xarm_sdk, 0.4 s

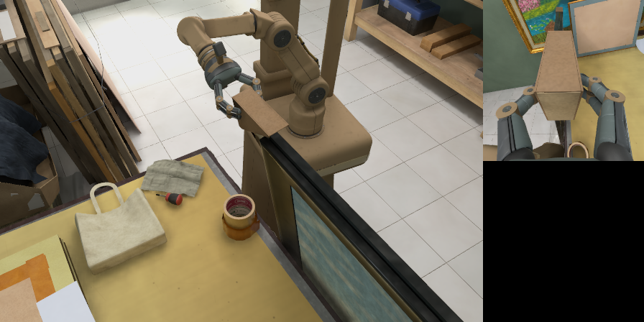R 272 -280 516, 93 18 -31, 15 -98 -13, 40, tips 0 -32 122, 10 22 123, -10 22 123. Camera 892 -524 1066, -64 24 -73, 37 93 -2
arm.set_servo_cartesian([272.4, -279.7, 515.9, -158.2, -70.3, -11.9])
arm.set_gripper_position(320)
arm.move_thumb(0.0, -32.2, 122.0)
arm.move_index(9.7, 22.4, 122.7)
arm.move_middle(-9.7, 21.8, 122.8)

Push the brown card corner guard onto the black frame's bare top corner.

arm.set_servo_cartesian([276.0, -266.1, 512.0, -158.1, -70.3, -11.7])
arm.set_gripper_position(203)
arm.move_thumb(0.0, -18.3, 119.2)
arm.move_index(9.7, 11.0, 119.9)
arm.move_middle(-9.7, 12.4, 120.6)
